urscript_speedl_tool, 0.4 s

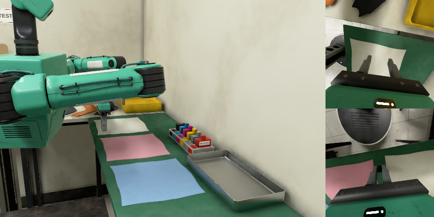R -252 386 1137, 0 100 1, -33 -1 94, 15. L -230 333 1389, 0 100 0, 94 0 33, 50. Base. Camera 428, 1 25 97, 100 -2 0

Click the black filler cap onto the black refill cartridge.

speedl(in_tool([-0.070, -0.015, -0.148, 0.00, 0.00, 0.00]), a=5) # right
rq_move(238) # right
speedl(in_tool([0.000, 0.000, 0.000, 0.00, 0.00, 0.00]), a=5) # left
rq_move(140) # left
set_base([0.000, 0.000, 0.000])
